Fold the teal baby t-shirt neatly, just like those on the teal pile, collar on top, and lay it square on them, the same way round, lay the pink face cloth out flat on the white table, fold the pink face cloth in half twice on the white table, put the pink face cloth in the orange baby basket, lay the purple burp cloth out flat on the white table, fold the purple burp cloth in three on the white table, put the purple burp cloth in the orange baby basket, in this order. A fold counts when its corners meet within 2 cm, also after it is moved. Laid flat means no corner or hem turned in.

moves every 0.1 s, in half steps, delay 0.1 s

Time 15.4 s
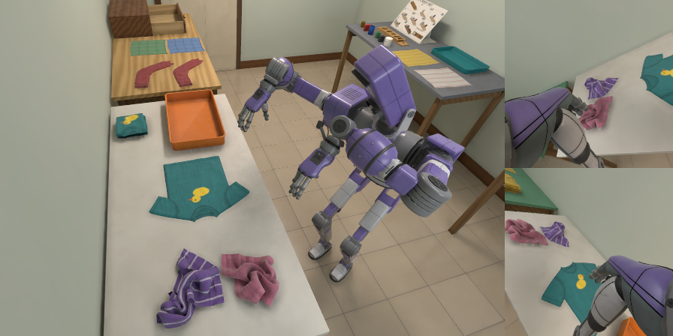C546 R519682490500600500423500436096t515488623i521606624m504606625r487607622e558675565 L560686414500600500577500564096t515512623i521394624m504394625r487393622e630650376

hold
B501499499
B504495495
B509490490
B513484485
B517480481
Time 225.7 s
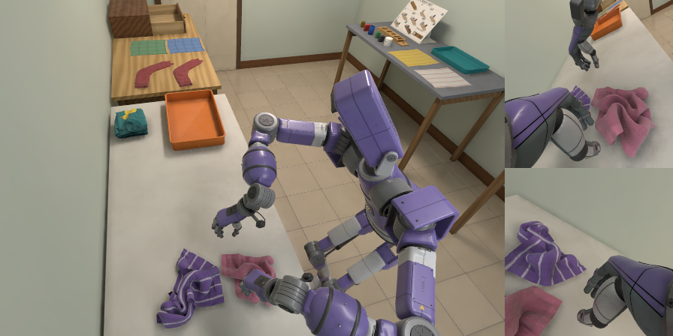C546 R496731390500600500400500497029t515525625i521569625m504569625r488570622e526671467 L522729339500600499572499431029t515475624i521431625m504431625r487431622e607686296

R505518467 L492512509502504501500
R504510483 L497506505500502500500
hold
R500500500 L500500500
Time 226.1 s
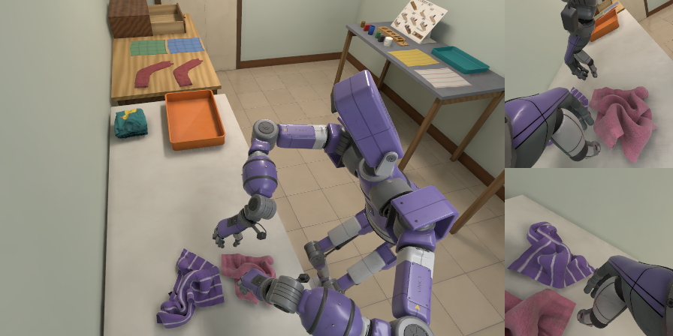C546 R497735384500600500400500498029t515525625i521569625m504569625r488570622e526673459 L521731341500600500570500429029t515475624i521431625m504431625r487431622e605688297

R500500500
hold
R499504497500502500500 L501498498500498500500
R501510496500506500500 L502494497501496498500e504492498
R500518493502510501500 L503490492504492498500e508488495
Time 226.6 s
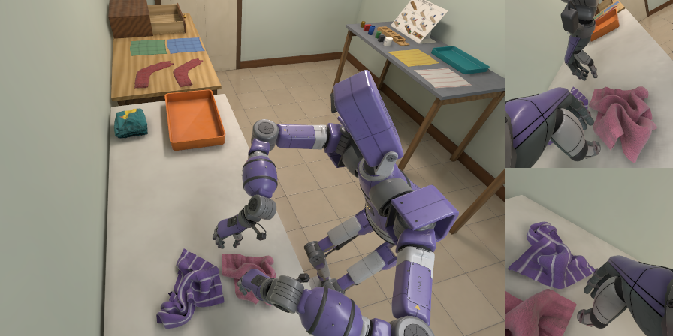C546 R497735383500600500400500499029t515525625i521569625m504569625r488570622e526673459 L521731341500600500571500429029t515475624i521431625m504431625r487431622e605688297

R499522490502514501500 L503488488504488498500
R500526488499516502500 L507486485504484498500
R500526488499516502500 L509482482505484496500
R501528491500512500500 L509482482506484494500
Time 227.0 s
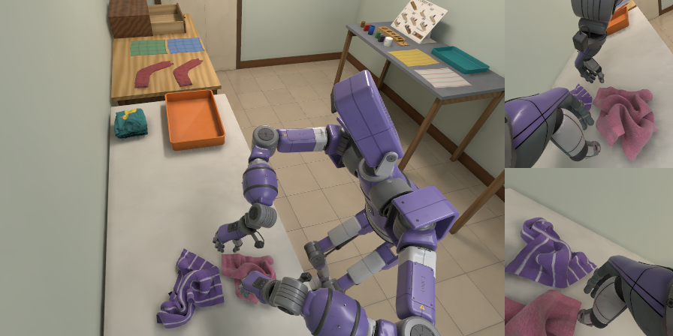C546 R497740381500600500400500509029t515525625i521569625m504569625r488570622e526676454 L522728338502600503577500436029t515475624i521431625m504431625r487431622e607686296

R500526493500510500500 L508482481506482494500
R501526496 L509482479508482495500
R501524498 L510482480508482495500
R500524500 L511482479509482494500
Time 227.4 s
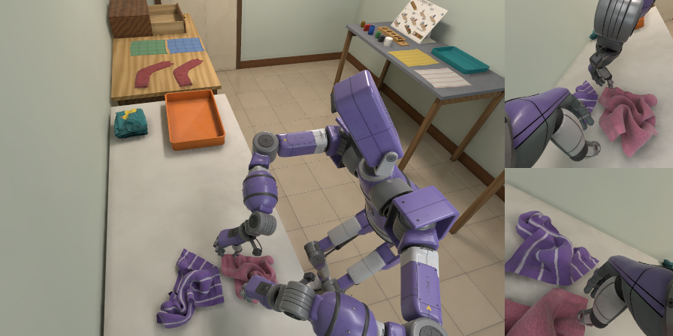C546 R497746380500600500401500515029t515525625i521569625m504569625r488570622e527680450 L524724335505600509584500446029t515475624i521431625m504431625r487431622e611684294

R500524500 L510482478510482495500
R499520502e501504498 L512482474510482495500
R500518500 L514482475512482493500
R500516500 L512484477510482495500
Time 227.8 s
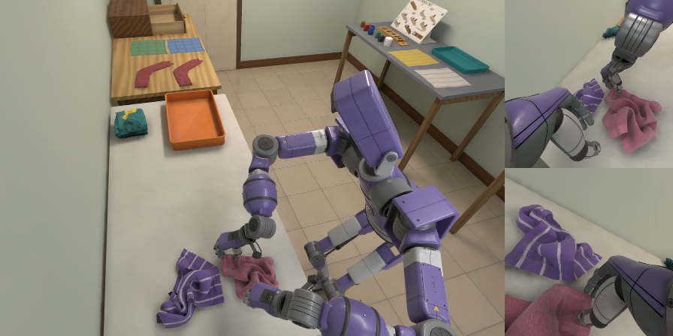C546 R497750380500600500401500515029t515525625i521569625m504569625r488570622e527682450 L527721330507598516591500458029t515475624i521431625m504431625r487431622e615683293

R500516500 L510486480510486495500
R500510500 L508490484507490497500
R500506500 L507492490506492499500
hold
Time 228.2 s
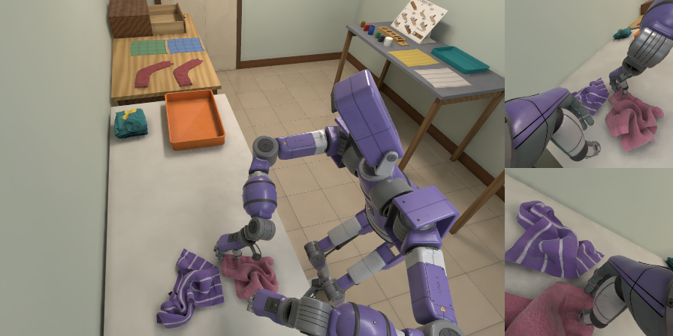C546 R497753380500600500401500514029t515525625i521569625m504569625r488570622e527684449 L529718327508597523594500467029t515475624i521431625m504431625r487431622e619682293

R500502500 L501500498501498498500
hold
R500500500
hold
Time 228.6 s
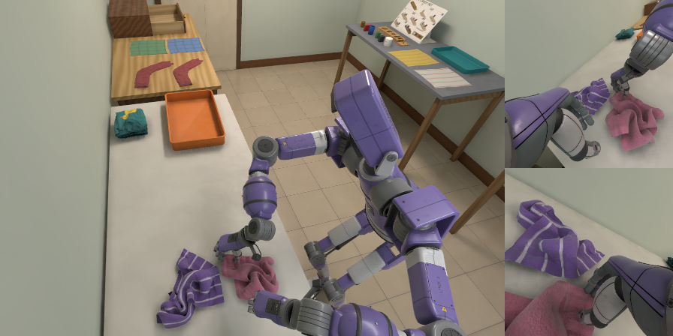C546 R497753380500600500401500514029t515525625i521569625m504569625r488570622e527684449 L529718326508597524595500468029t515475624i521431625m504431625r487431622e619682292

R500502500
hold
R500504500
hold
R500504500
R500504500
Rt500500499
R500504500
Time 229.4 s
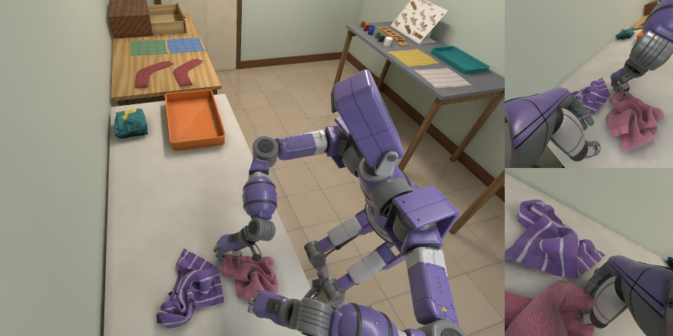C546 R497754380500600500401500515029t515525624i521569625m504569625r488570622e527684449 L529718326508597524595500468029t515475624i521431625m504431625r487431622e619682292

Rm500500501
hold
Rt501502500i500499500r500495500
Rt501507499i500497499m500499499
Rt501510498i500495499m500498499r500495500
Rt502519495i500489497m500495498
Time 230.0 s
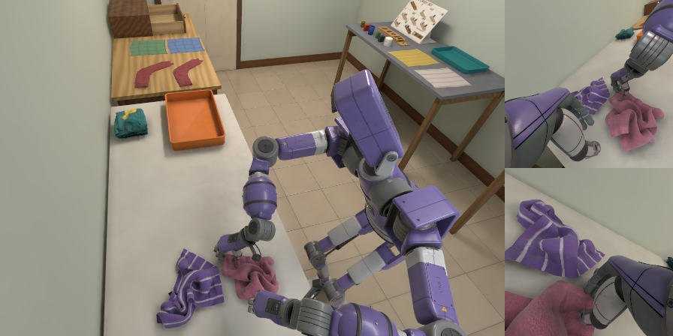C546 R497754380499600500401499515024t515528623i521567625m504568625r488565622e527684449 L529718326508597524595500468029t515475624i521431625m504431625r487431622e619682292

R500504500t503527490i500484496m500492498
Rt502524490i500485495m500492497r500498500
R500504500i499489496m500493498r500497500
Rt501511495i499490497m500493498r500496500
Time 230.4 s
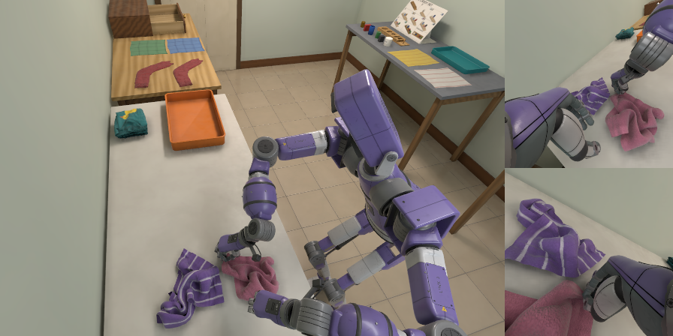C546 R497754380499600500401500514000t517548618i521556622m504562623r488563622e527685449 L529718326508597524595500468029t515475624i521431625m504431625r487431622e619682292

Rt501512495m500492499r500496500
R500504500t501513494i500489496m501492498r500496500
Rt502515493i500487495m501492498r500496500
Rm501492497
